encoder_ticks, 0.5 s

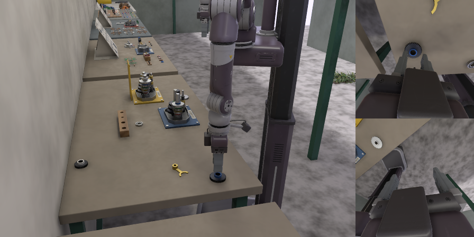R joints 54 27 -4 134 1 23 -55, 239 -432 311, 0 0 -100, 0 -100 0, 94. L joints 83 49 48 84 -34 0 -42, 98 489 54, -1 -1 -100, 13 -99 1, 38. Torso joints 922. Base. Camera 62 1400 648, 17 -89 -43, -98 -18 -1
2662,2351,2004,3575,2055,2310,1427,94,2988,2603,2591,3004,1666,2053,1573,38,922,0,0,2048

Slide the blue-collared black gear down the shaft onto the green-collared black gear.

2662,2351,2004,3575,2055,2310,1427,94,2993,2668,2591,2937,1663,2053,1572,38,923,0,0,2048
